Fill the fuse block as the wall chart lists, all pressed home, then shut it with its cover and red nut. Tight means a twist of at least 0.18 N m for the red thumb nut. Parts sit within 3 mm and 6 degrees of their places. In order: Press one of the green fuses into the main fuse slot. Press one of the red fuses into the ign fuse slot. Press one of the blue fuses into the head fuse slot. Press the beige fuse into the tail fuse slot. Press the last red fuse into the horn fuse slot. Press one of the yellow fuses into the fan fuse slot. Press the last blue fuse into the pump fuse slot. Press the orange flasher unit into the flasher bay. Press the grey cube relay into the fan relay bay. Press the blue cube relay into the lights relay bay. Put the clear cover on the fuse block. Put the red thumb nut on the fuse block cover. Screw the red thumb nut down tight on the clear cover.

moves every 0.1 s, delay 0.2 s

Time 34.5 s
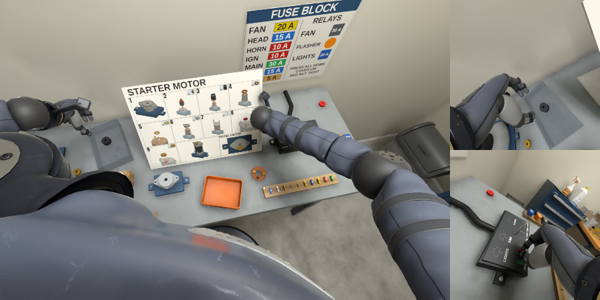C563 R562664347517598505598483504000t513543622i517555625m506545563r490543556l478542551e576591286 L391636343500600500532500405044t515483624i523423625m506424625r490460566l479461560e370538264 E523563

R499514498499500500500
hold
hold
R500513497
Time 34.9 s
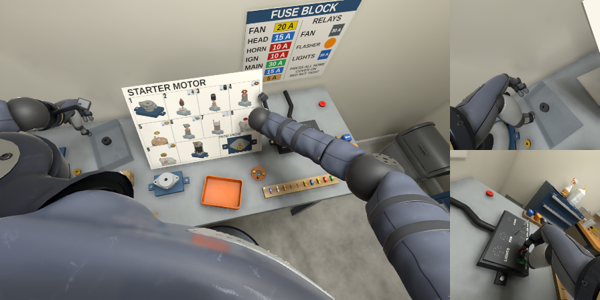C563 R561665347519598506598481503000t513546621i516558626m506545563r490543556l478542551e573593285 L391636343500600500532500405044t515483624i523423625m506424625r490460566l479461560e370538264 E523563

R500512497
hold
hold
R501509498498500502500t505521490i506465482
R502506498498500503500t505517492i506468484
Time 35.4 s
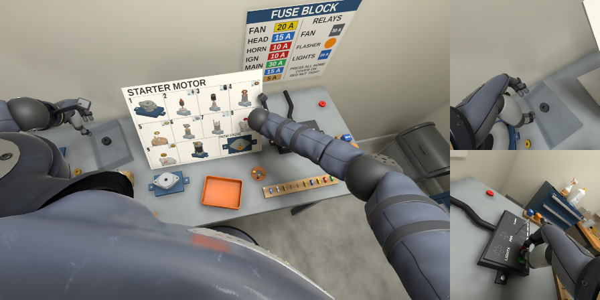C563 R561665347519598506598481503000t513548620i516559626m506545563r490543556l478542551e573593285 L391636343500600500532500405044t515483624i523423625m506424625r490460566l479461560e370538264 E523563

R502505499498499504500t504515493i505470486
R502503499t504514494i505472487
R502503499499500503500t504513494i504473488
R502503499t504513495i504474489
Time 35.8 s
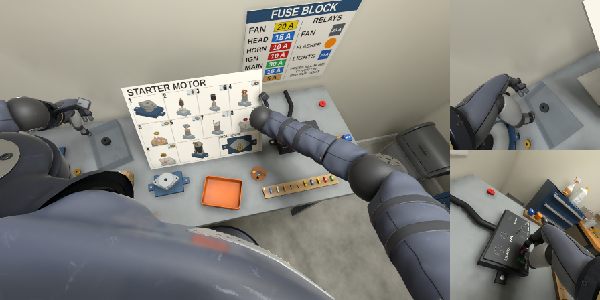C563 R561665347516599504599484504000t513547621i516559626m506545563r490543556l478542551e574593284 L391636343500600500532500405044t515483624i523423625m506424625r490460566l479461560e370537264 E523563

Ri504475490
Rt503513495i502476490
R501503500i503477490
hold
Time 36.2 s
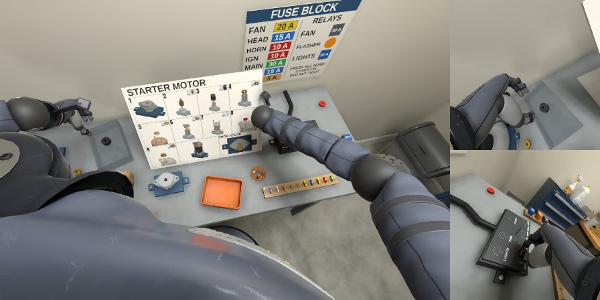C563 R561664347514599504599486504000t514545622i516558626m506545563r490543556l478542551e576593284 L391636343500600500532500405044t515483624i523423625m506424625r490460566l479461560e370537264 E523563

Ri504478491
hold
Rt504512495i504479492
R500503500t503510496i501481492
